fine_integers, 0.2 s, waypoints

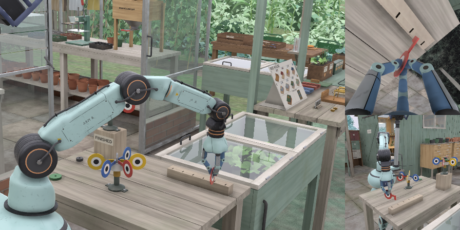R 576 -277 113, 5 2 -100, 34 -94 0, 0, tips 0 -8 146, 5 5 145, -5 5 146. Base. Camera -871 -1205 852, 75 59 -29, 63 -78 5
57629,-27730,11292,-30839,-5368,-815,0,0,-788,14635,477,496,14480,-538,478,14580,0,0,0

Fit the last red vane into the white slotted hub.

53689,-19209,15849,-25520,-17783,-454,3072,0,1809,12812,-2292,-1308,11986,2167,-1423,12079,30,-31,0
